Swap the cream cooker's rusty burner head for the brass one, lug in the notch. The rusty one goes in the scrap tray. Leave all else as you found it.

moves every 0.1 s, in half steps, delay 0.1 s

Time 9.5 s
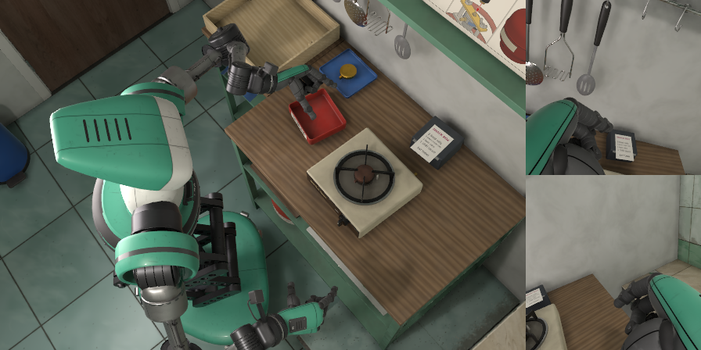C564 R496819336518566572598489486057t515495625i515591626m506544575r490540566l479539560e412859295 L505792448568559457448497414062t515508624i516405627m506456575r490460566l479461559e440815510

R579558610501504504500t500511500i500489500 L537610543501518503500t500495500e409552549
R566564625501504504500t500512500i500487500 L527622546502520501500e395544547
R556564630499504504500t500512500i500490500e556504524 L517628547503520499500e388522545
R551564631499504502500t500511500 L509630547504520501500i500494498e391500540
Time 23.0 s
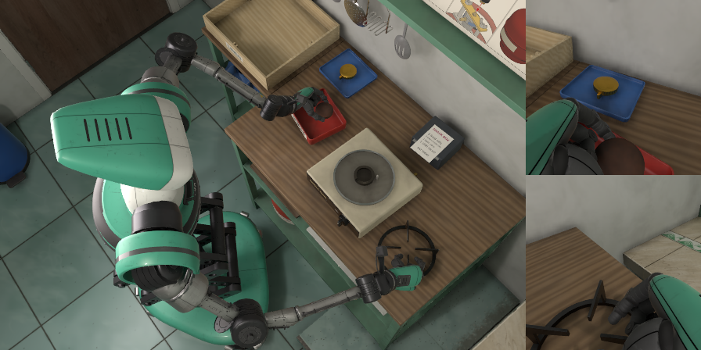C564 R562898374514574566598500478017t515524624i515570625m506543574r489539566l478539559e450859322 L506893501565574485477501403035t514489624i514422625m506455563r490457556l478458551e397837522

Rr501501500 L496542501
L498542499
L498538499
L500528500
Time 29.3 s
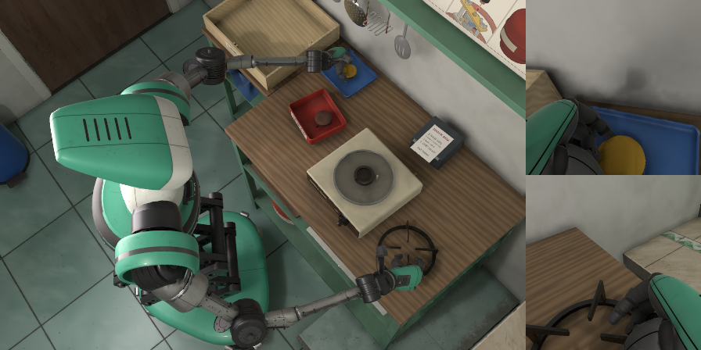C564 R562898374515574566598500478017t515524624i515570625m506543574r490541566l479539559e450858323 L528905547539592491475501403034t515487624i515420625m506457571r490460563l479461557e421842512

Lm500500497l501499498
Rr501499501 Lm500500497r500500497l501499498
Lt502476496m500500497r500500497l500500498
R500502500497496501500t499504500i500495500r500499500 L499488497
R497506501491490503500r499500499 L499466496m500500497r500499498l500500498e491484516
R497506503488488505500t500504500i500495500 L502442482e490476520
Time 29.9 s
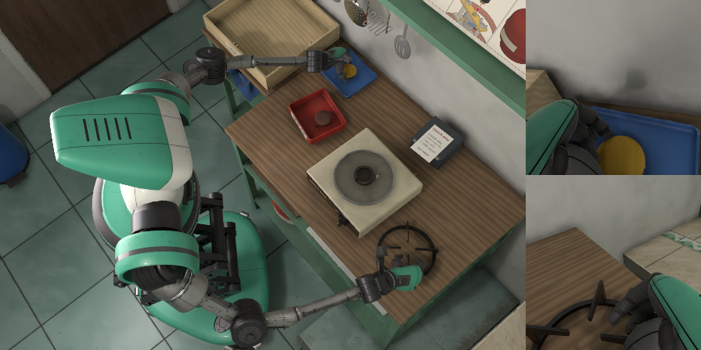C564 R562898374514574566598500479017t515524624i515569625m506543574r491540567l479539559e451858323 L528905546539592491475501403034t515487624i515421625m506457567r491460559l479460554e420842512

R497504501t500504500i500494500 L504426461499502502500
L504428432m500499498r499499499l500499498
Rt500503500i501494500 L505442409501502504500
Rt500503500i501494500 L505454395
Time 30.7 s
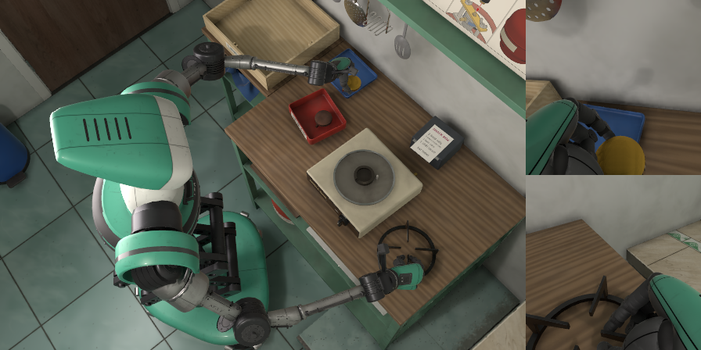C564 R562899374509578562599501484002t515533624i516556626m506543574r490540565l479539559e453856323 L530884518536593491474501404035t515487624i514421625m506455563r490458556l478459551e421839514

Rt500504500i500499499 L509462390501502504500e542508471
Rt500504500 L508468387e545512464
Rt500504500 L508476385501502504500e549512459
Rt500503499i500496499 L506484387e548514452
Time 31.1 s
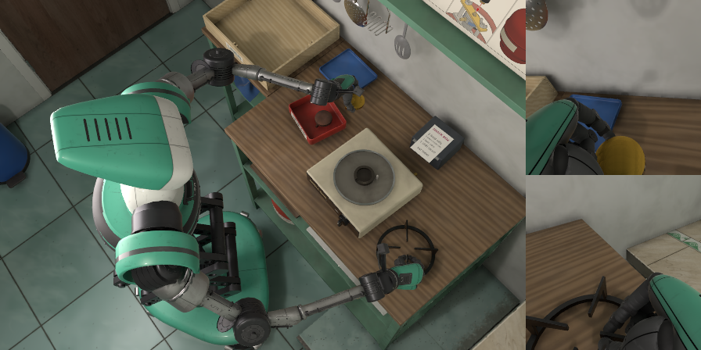C564 R562899374509578562599501484000t515537624i516554625m506544574r490540565l479539559e453857323 L531876496534594491473501404035t515487624i514421625m506455562r490458556l478459551e429841509

Rt501511496i502488496m500500498r500501498l500500498 L507492385501502504500e548516446
Rt502519492i504480491m500500497r500500497l501500497 L507496385e548514440
Rt502518493i504482492m500500497 L508500385501502504500e549510436
Rt501514494i502487494m500500497r500500497l501501497 L507498385e547508431
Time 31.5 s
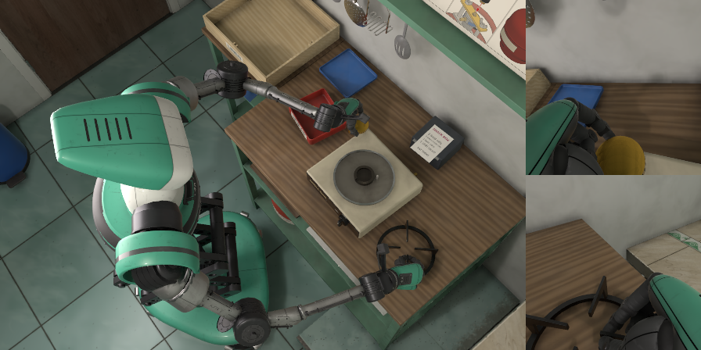C564 R562899374509578562599501484000t515539624i517552625m506544573r490540564l478539558e453857323 L532875473531595492472501404035t515487624i514421625m506455562r490458556l478459551e438844498

Rt501510496i502491496m500500497r500500497 L506498387501502503500e545504428
Rt500508497i501493497m500500497l501501498 L506498393e539502428
Rm500500497r500501497l500500498 L504502405501502503500e533500433
Rm500500497l500500498 L503502421e526500443
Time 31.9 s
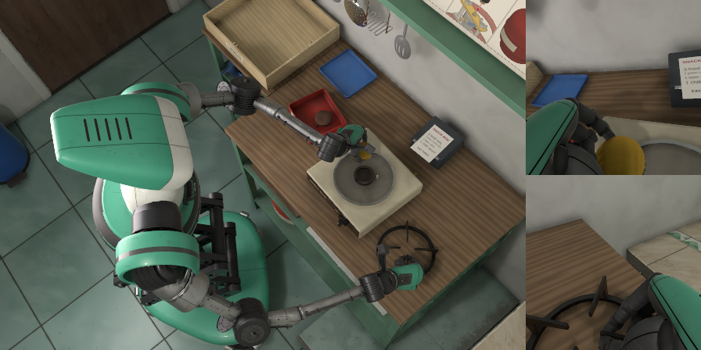C564 R562899374509578563599501484000t515539624i517553625m506544569r490540561l479540555e452857323 L534875450529595492471501404035t515487624i514421625m506455562r490458556l478459551e447845484

Rm500500497r500501497l500500498 L503504444499500502500e517500457
L502504467e510500474
Rm500500497r500501498l500501498
hold
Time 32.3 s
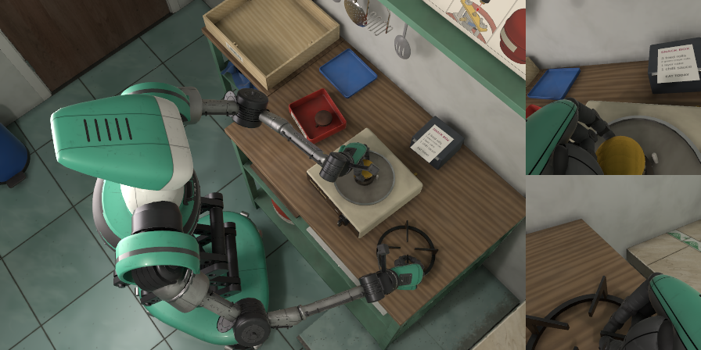C564 R562899374509577563599501484000t515539624i516553625m506544566r490541558l479540552e452857323 L534876438528596493471501404035t515487624i514421625m506455562r490458556l478459551e451845475

Lt501475495r500499499
Rm500501499r500501499l500501499
L499500497
L499506497
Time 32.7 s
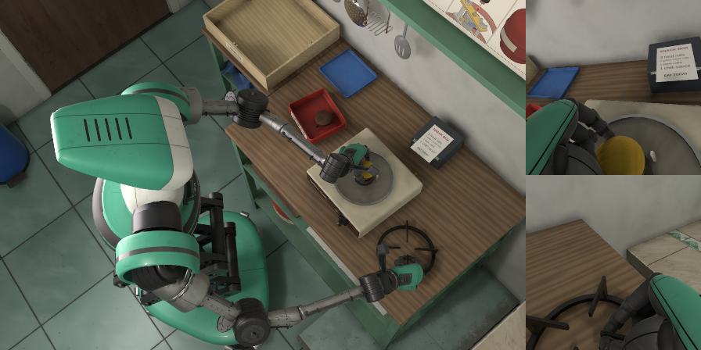C564 R562899374509578563599501484000t515539624i516553625m507544563r490542556l478541551e452857323 L534876438528596492471501404035t515487624i514420625m506455562r490457556l478459551e451845474

L497514495501502503500
L499516497
L499514497500500500500
L500512500499498496500
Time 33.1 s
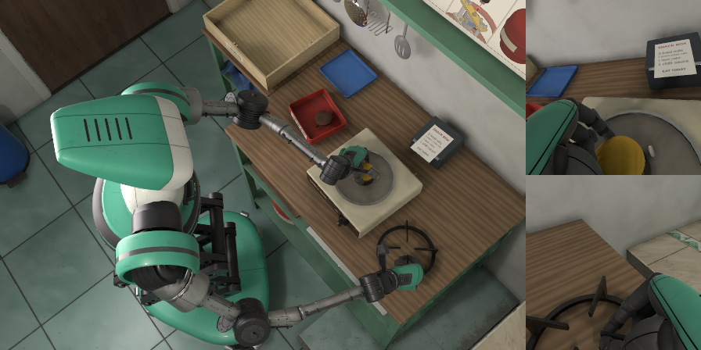C564 R562899374509577563599501484000t515539624i516553625m507545563r490542556l478542550e452857323 L534878437527596493470501405035t514487624i514420625m506455562r490457556l478459551e451845474

L498512499496500492500
L496512501494500486500
L493512502493500481500
L493508502496500486500
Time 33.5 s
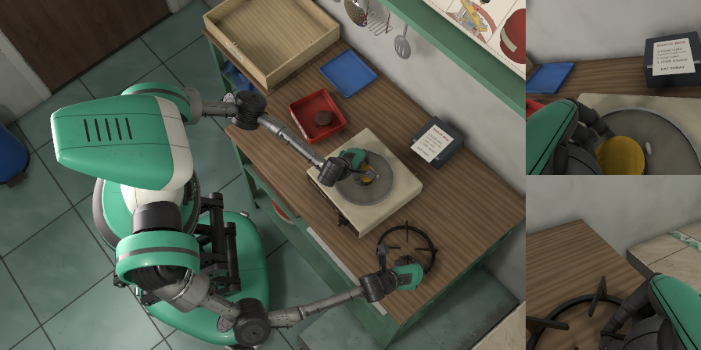C564 R562899374509577563599501484000t515539624i516553625m507545563r490542556l478542550e452857323 L534881437532594491470501405034t514487624i514420625m506455562r490457556l478459551e449848475

hold
hold
L500498500500500500500
hold
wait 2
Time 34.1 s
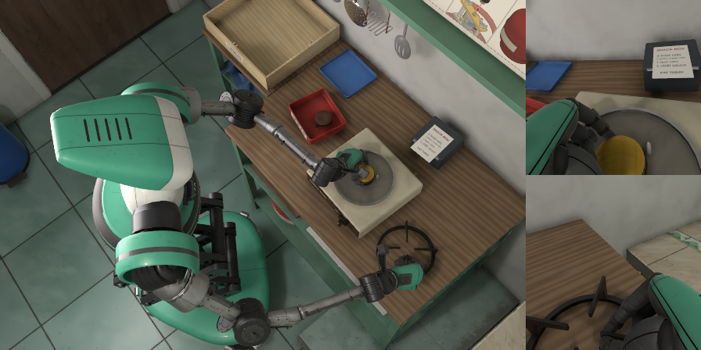C564 R562899374509577563599501484000t515539624i516553625m507545563r490542556l478542550e452857323 L534882437538592489470501405034t515487624i515420625m506455562r490457556l478459551e447849477

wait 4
R500496500 Lt502477496i503523496
R501474498 L500502500t500489499i501511499
R501444496504500499500t502508498i502491497 L500504500501500503500t500501500i499500500
R501410496507500498500t502509497i502490496 Li499499500
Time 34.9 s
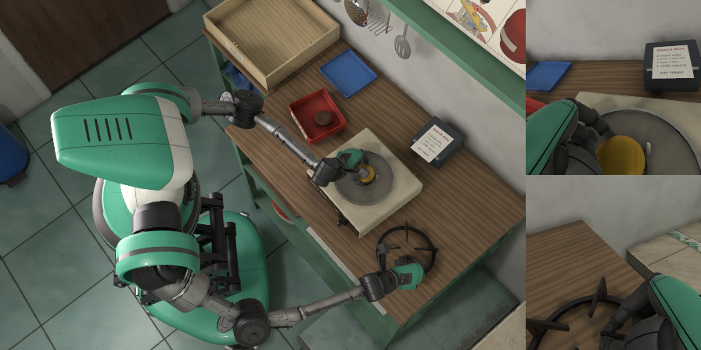C564 R562896374509578563599501484000t514539624i516553625m507545563r490543556l478542550e452857322 L534882437538592489470501405035t515487624i515420625m506455562r490457556l478459551e447849477

R496390501509500499500t503511496i502488495 L498498499501500503500t500501500i500498500
R483392526506500500500t503514495i502486494 L496478501499502497500t500501500i501498500
R468408557506502502500t503516493i503485493 L490456505497502491500t500503500i501497500
R455430584t503519492i503483492 L480442523495506484500t500508500i500491500m500501505r500501502l500502502
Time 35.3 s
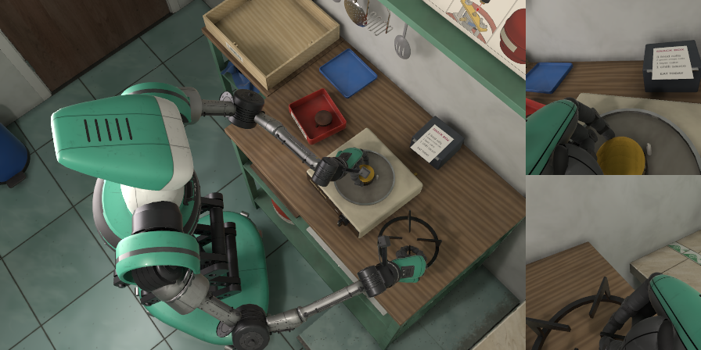C564 R560877376509575566599502484000t515538624i517552625m507545563r490543556l478542550e453854318 L534879437538592489470501405039t515489624i515417625m506455562r490457556l478459551e447849477

R448446599503504499500t504520492i503481491 L471442547491508481500t500513500i500487500m500501506r500502506l500502505
R445462604t502520492 L467456580489510476500m500500506r500501505e437498602
R443470608500504500500t504520492 L464470602487510473500m500500506r500501503e411492619
R443478608 L462478614486512471500m500500505r500502503l500500502e393482622
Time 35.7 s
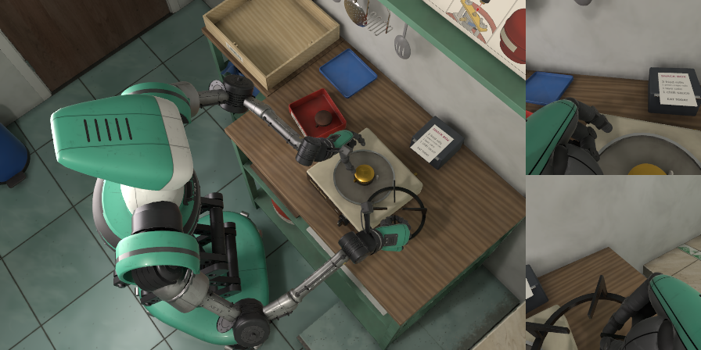C564 R550867396511574567598502482000t514539624i517552624m507545563r490543556l478542550e452857323 L529869448551584481465500406057t515501624i515404625m506456569r490459561l478461555e440849491

R443484610500502500500 L462478614486512471500m500501505r500502504e383468614
R442494606500502500500 L465480604487510473500l501500502e388456597
R446498600503504499500 L470480589491510476500e401444576
R455516582 L477486566493508483500r500499501l500500502
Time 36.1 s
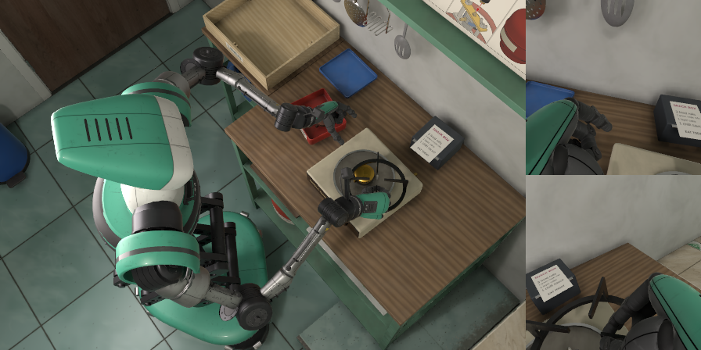C564 R539864417513574566598502479000t514539624i517552625m507545563r490543556l478542550e452861333 L522864469564571470457500410058t515503624i515404625m506456574r490461564l479461557e418843513

R466530561 L484492545495506488500r500499501l500500502
R482542532e489510515 L493496523
R494538513500500500500e491508501
R500526500
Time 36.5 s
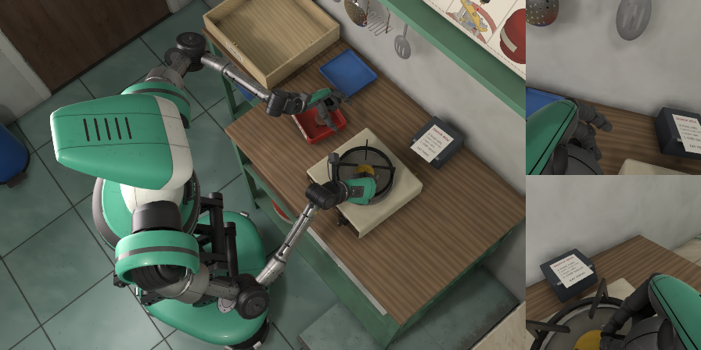C564 R533871429513573566598502478000t514539624i517552625m507545563r490543556l478542550e450864341 L519863477568565465454501411058t515503624i515404625m506457574r490460566l479461559e406835521

L500500500
R499498497
hold
hold
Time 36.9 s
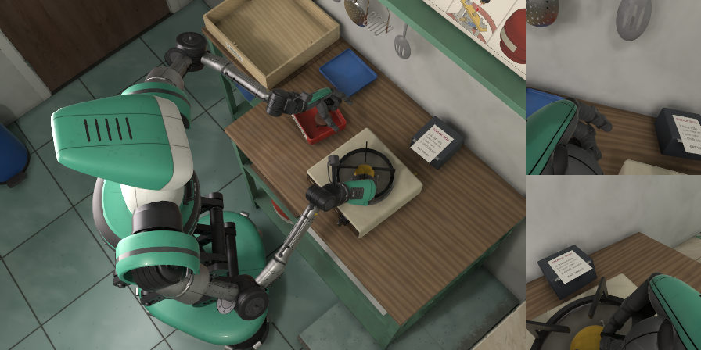C564 R533873428513574566598502478000t514539624i517552625m507545563r490543556l478542550e449864340 L520863477568565466454501411058t515503624i515404625m506457574r490460566l479461559e406835521

Rt506520491
R500498500499500502500
R501502503490502505500e520484502
R503504505482504509500e534472504
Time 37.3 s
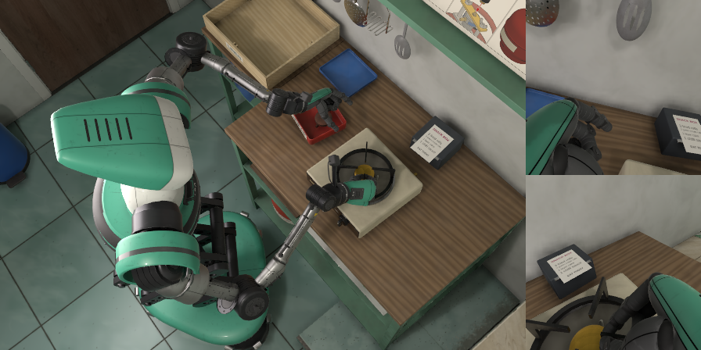C564 R533873428513574566598503478000t515539623i517552625m507545563r490543556l478542550e449864340 L520863477568565466454501411058t515503624i515404625m506457574r490460566l479461559e406835521

R503506505
R503508505
R499512502506500500500
R499512497511500497500
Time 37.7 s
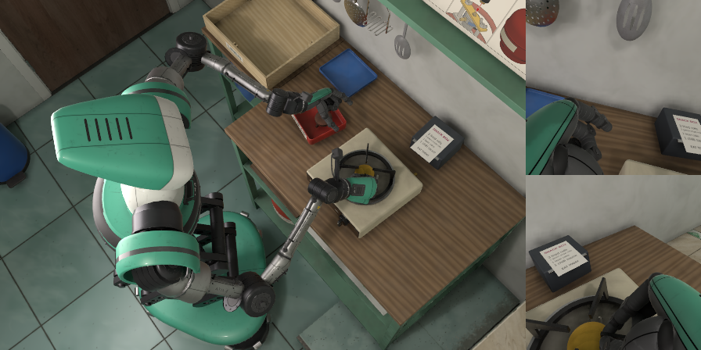C564 R534875429511579560597505476000t515539623i517552625m507545563r490543556l478542550e454861341 L520863478568565466454501411058t515503624i515404625m506457574r490460566l479461559e406835521

R496514492513500498500
R497512491511500497500
Re483512495
hold
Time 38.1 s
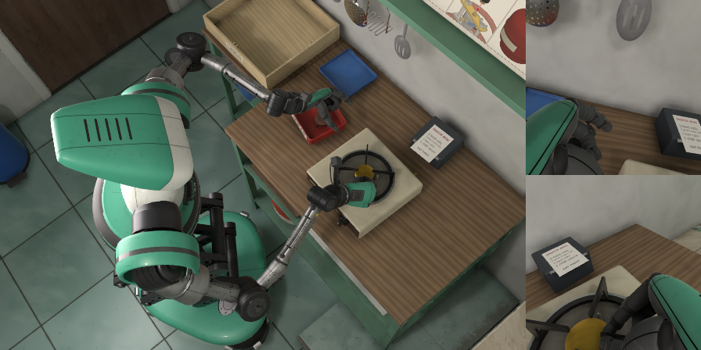C564 R533878428512574566597505477000t515539623i517552625m507545563r490543556l478542550e450863339 L520863477568565466454501411058t515503624i515404625m506457574r490460566l479461559e406835521

R500500500
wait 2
Rt503510497i502490496
R500500500498500499500t499500500i500499500
Rt500499500i500501500
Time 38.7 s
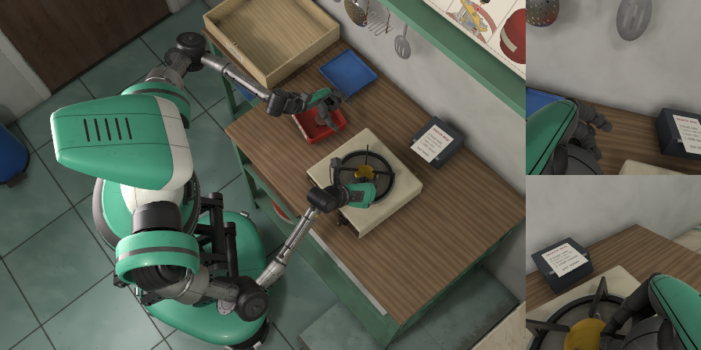C564 R533878428512574566597505477000t515538624i517552625m507545563r490543556l478542550e449864339 L520863477568565466454501411058t515503624i515404625m506457574r490460566l479461559e406835521

R499500502497500501500t500499500i499502500
R499500502497500501500t501498500i500502500
R498496499i500503500
R497482491503500499500t501491500i499511500m500498503r500500503l500499503
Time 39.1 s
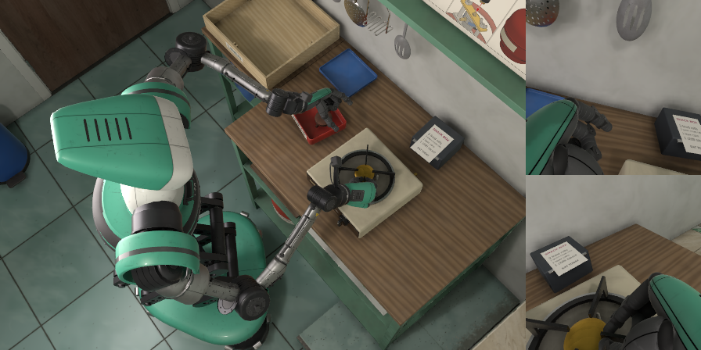C564 R533878428512575565597505477000t515536624i516555625m507545563r490543556l478542550e450864340 L520863477568565466454501411058t515503624i515404625m506457574r490460566l479461559e406835521

R494464477509500497500t500486500i499516500m500498505r500499503
R490448457512500495500t500483500i499519500m500499507r500498507l501498506
R485438439512500495500r500499504l501499503
R483436426510500495500m500501506r500499503
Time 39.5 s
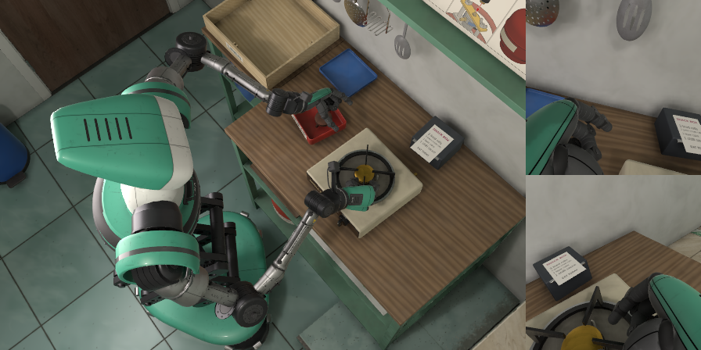C564 R532870423514571569597503477021t515521624i515572625m507543569r490541561l478540555e448864336 L520863478568565466454501411058t515503624i515404625m506457574r490460566l479461559e406835521

R481440421510500495500r500500502l501499503
R483448428509500497500e480492435
R485458439508500496500r500500502e482490444
R489468455505500497500r500500502l500500502e486490458
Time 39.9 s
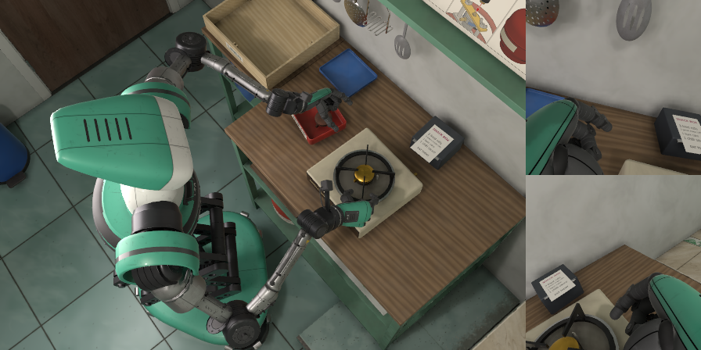C564 R528858408517566573597502477027t515517624i515576625m507544574r490541564l479539558e444864323 L519863477568565466454501411058t515503624i515404625m506457574r490460566l479461559e406835521

R493478469504500499500m500500501
R497488484503500499500r500500502
hold
hold
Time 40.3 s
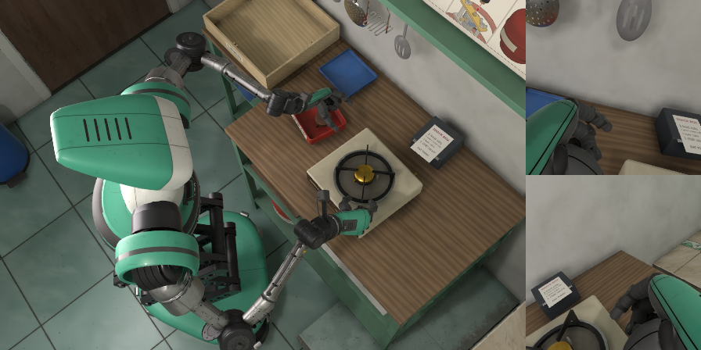C564 R527855402518564575597501476027t515517624i515576625m507544574r490541566l479539560e442862317 L520863477568565466454501411058t515503624i515404625m506457574r490460566l479461559e406835521

R500498500
hold
hold
hold
hold
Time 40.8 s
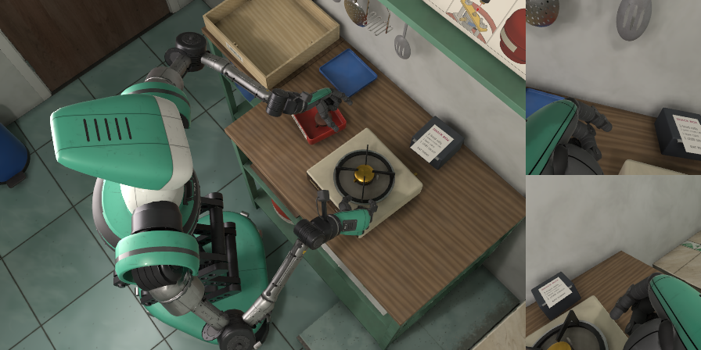C564 R527854402518564575597501476028t515517624i515576625m507544574r490541566l479539560e442862317 L520863477568565466454501411058t515503624i515404625m506457574r490460566l479461559e406835521

hold
hold
hold
hold
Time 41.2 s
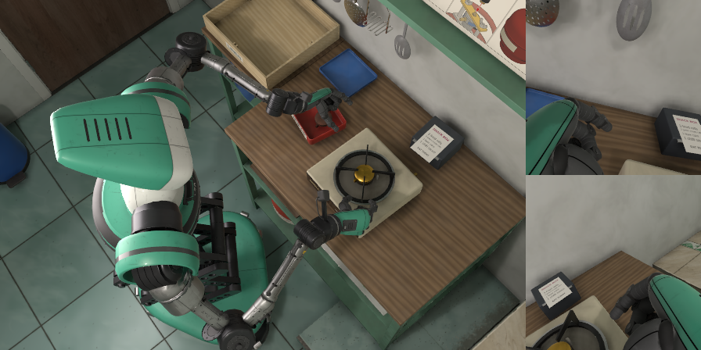C564 R527854402518564575597501476028t515517624i515576625m507544574r490541566l479539560e442862317 L520863477568565466454501411058t515503624i515404625m506457574r490460566l479461559e406835521

hold
hold
hold
hold
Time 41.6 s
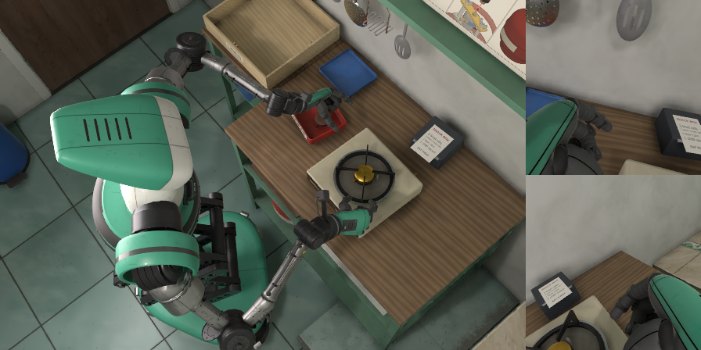C564 R527854402518564575597501476028t515517624i515576625m507544574r490541566l479539560e442862317 L520863477568565466454501411058t515503624i515404625m506457574r490460566l479461559e406835521

done
